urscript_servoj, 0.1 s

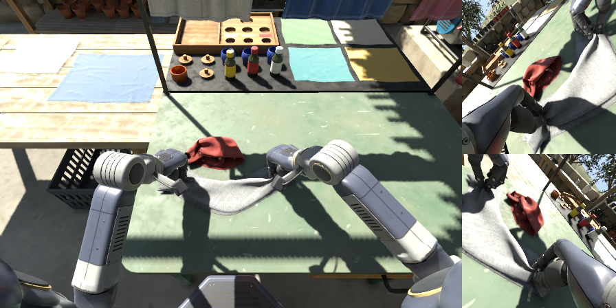R joints 67 39 -94 114 34 -70 11, 433 -126 828, 0 0 -100, 87 50 0, 0, tips 15 37 125, 22 50 126, 6 51 126, -12 47 122, -28 49 109. L joints 73 9 -80 118 18 -83 -10, 418 143 829, -1 0 -100, -91 41 1, 0, tips 15 -38 125, 21 -52 126, 4 -51 126, -12 -47 122, -28 -49 109. Torso joints 551. Base. Head 0 55. Camera 105 0 1401, 57 0 -82, 0 -100 0
servoj([1.1716, 0.6794, -1.6387, 1.9849, 0.5871, -1.2152, 0.1995]) # right
rq_move(255) # right
set_thumb([0.015, 0.037, 0.125]) # right
set_index([0.022, 0.050, 0.126]) # right
set_middle([0.006, 0.051, 0.126]) # right
set_ring([-0.012, 0.047, 0.122]) # right
set_little([-0.028, 0.049, 0.109]) # right
servoj([1.2811, 0.1635, -1.3985, 2.0566, 0.3176, -1.4497, -0.1827]) # left
rq_move(255) # left
set_thumb([0.015, -0.038, 0.125]) # left
set_index([0.021, -0.052, 0.126]) # left
set_middle([0.004, -0.051, 0.126]) # left
set_ring([-0.012, -0.047, 0.122]) # left
set_little([-0.028, -0.049, 0.109]) # left
set_torso([0.551])
set_base([0.000, 0.000, 0.0000])
set_head([0.0002, 0.9577])

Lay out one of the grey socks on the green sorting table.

servoj([1.1823, 0.6677, -1.6569, 1.9632, 0.5752, -1.1890, 0.1872]) # right
set_thumb([0.019, 0.075, 0.106]) # right
set_index([0.018, 0.029, 0.116]) # right
set_middle([0.005, 0.040, 0.120]) # right
set_little([-0.028, 0.050, 0.109]) # right
servoj([1.3106, 0.1316, -1.4136, 2.0340, 0.3009, -1.4258, -0.2181]) # left
set_thumb([0.020, -0.077, 0.105]) # left
set_index([0.019, -0.029, 0.116]) # left
set_middle([0.005, -0.042, 0.120]) # left
set_little([-0.027, -0.049, 0.109]) # left
